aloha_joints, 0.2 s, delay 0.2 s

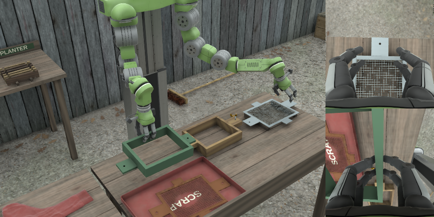R joints 21 -7 84 36 119 149 -82, 497 -359 186, 0 0 -100, -100 0 0, 8, tips 19 -11 146, 18 13 146, -18 13 146, -18 -11 146. L joints 27 16 43 42 121 105 -62, 546 551 105, 1 48 -88, 100 -1 0, 75, tips 19 45 147, 18 -46 147, -18 -45 147, -18 45 147. Torso joints 754. Base. Camera 1670 -1000 1150, -72 45 -52, 56 83 -5
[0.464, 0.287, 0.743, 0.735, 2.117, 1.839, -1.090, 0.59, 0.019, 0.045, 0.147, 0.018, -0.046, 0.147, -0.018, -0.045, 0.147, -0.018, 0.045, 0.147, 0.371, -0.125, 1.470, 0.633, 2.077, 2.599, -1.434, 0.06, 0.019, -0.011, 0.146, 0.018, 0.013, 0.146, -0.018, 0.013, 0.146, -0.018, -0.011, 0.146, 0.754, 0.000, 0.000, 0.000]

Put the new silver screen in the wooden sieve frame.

[0.472, 0.299, 0.718, 0.728, 2.133, 1.809, -1.074, 0.60, 0.019, 0.045, 0.147, 0.018, -0.046, 0.146, -0.018, -0.046, 0.147, -0.018, 0.045, 0.147, 0.371, -0.131, 1.472, 0.639, 2.079, 2.598, -1.433, 0.00, 0.019, 0.022, 0.124, 0.019, -0.030, 0.116, -0.019, -0.032, 0.113, -0.017, 0.034, 0.113, 0.754, 0.000, 0.000, 0.000]
